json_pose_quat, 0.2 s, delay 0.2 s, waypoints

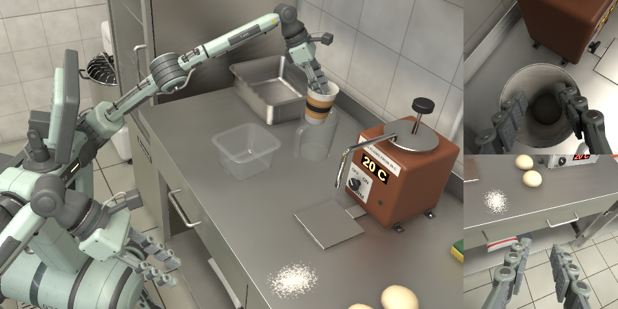R 558 -296 252, 69 19 -70, 26 -97 -1, 28. L 729 409 262, 53 2 -85, 4 -100 0, 48. Camera 795 -754 918, -21 75 -62, 96 29 3
{"right": {"position": [0.558, -0.296, 0.252], "rotation": [0.056, -0.915, -0.116, -0.383], "gripper": 0.028}, "left": {"position": [0.729, 0.409, 0.262], "rotation": [0.007, -0.961, -0.017, -0.277], "gripper": 0.048}}

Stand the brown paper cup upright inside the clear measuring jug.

{"right": {"position": [0.557, -0.296, 0.252], "rotation": [0.054, -0.914, -0.117, -0.385]}, "left": {"position": [0.746, 0.456, 0.232], "rotation": [0.026, -0.951, -0.089, -0.297], "gripper": 0.049}}
